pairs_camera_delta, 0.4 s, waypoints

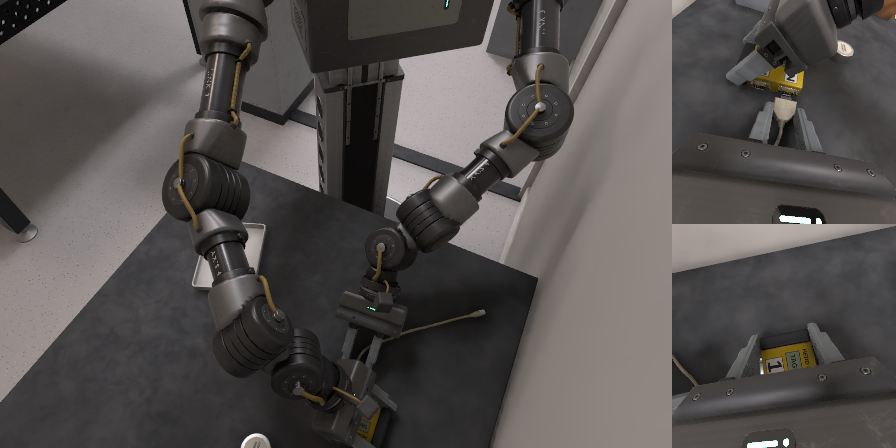R 71 322 765, 60 63 49, -36 76 -54, 64. L 34 242 824, -29 96 4, -94 -29 20, 30. Base. Camera 1687, 0 -58 -82

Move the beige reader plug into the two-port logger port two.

R: position x=+1 y=+4 z=+8 rotation rx=+0.1 ry=-0.5 rz=+0.2 grip=-10 | L: position x=-1 y=+3 z=-1 rotation rx=+0.1 ry=+0.0 rz=+0.0 grip=-30 | base forward=+0 left=+0 turn_left=+0.0
